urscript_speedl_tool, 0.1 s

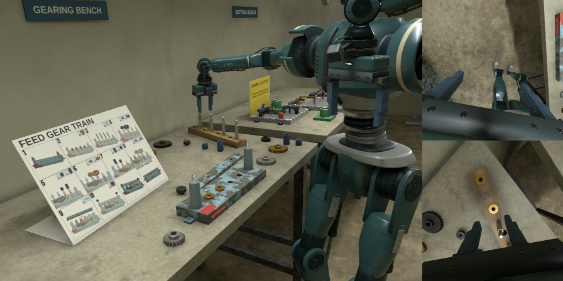R -51 355 1621, -5 99 10, 88 0 47, 46. L 288 185 703, 0 100 0, -44 0 90, 110. Base. Camera 492, -2 30 95, 100 6 0

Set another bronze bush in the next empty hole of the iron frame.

speedl(in_tool([-0.019, 0.001, 0.157, 0.00, 0.00, 0.00]), a=5) # right
rq_move(149) # right
speedl(in_tool([0.000, 0.000, 0.000, 0.00, 0.00, 0.00]), a=5) # left
rq_move(0) # left
set_base([0.000, 0.000, 0.00])
